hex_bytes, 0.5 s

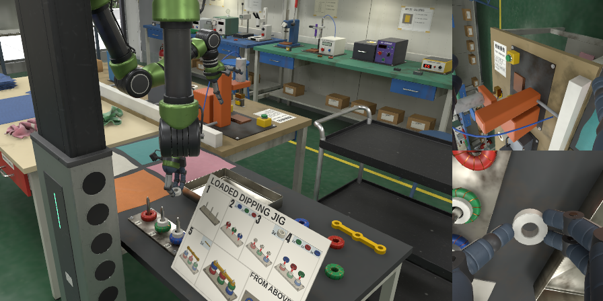R -162 699 1239, 3 99 12, 33 -12 94, 27, tips 0 -21 145, 12 23 146, -12 22 146. L 23 456 1688, 55 67 51, -49 74 -46, 126, tips 0 75 145, 12 -74 147, -12 -74 147. Base. Camera 814, 1 41 91, 100 -2 0

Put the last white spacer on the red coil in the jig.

B0A5EC77D94F7AE9D3E7E8008008008008008008008008007FC801800800800800000800800800800800800800800800800800800
